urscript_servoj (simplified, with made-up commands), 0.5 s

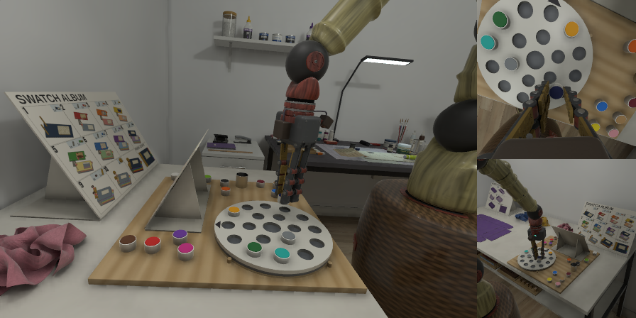R joints -29 -3 32 113 -1 37 -19, 404 203 87, 2 -1 -100, 75 -66 2, 26. Torso joints 134. Base. Camera 334 701 299, 35 -89 -28, -92 -38 8
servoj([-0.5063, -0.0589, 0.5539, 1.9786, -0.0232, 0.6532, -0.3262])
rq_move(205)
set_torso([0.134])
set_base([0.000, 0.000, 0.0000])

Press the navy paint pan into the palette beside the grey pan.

servoj([-0.7499, -0.0971, 0.5712, 2.0317, -0.0064, 0.6255, -0.0964])
rq_move(222)
